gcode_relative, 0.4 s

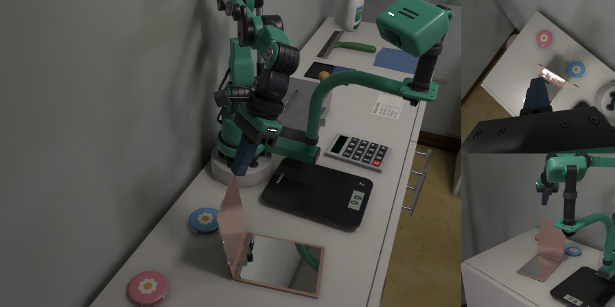R 268 117 246, 35 -20 -91, -63 -78 -7, 0. Camera 753 336 682, -71 -35 -61, -43 90 -1

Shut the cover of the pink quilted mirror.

G91 G1 X15.8 Y-45.4 Z-37.7 A-5.7 B-2.8 C8.1 S0.0
